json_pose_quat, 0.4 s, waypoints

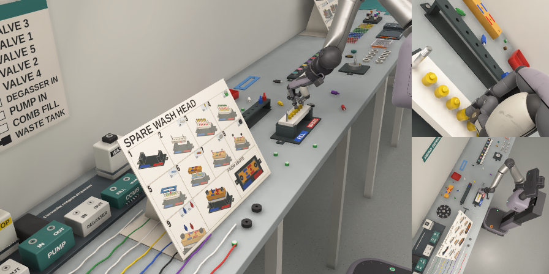R 425 8 78, 1 0 -100, 100 1 1, 0, tips 18 37 68, 15 38 104, 5 37 62, -8 33 56. Base. Camera -110 1369 711, 49 -74 -45, -85 -53 -5
{"arm": {"position": [0.425, 0.008, 0.078], "rotation": [0.003, 0.703, 0.711, 0.006], "gripper": 0.000, "thumb": [0.018, 0.037, 0.068], "index": [0.015, 0.038, 0.104], "middle": [0.005, 0.037, 0.062], "ring": [-0.008, 0.033, 0.056]}, "base": [0.000, 0.000, 0.000]}

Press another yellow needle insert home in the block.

{"arm": {"position": [0.423, 0.026, 0.087], "rotation": [0.001, 0.703, 0.711, 0.001], "thumb": [0.019, 0.037, 0.068], "index": [0.014, 0.043, 0.105], "middle": [0.005, 0.036, 0.062]}}
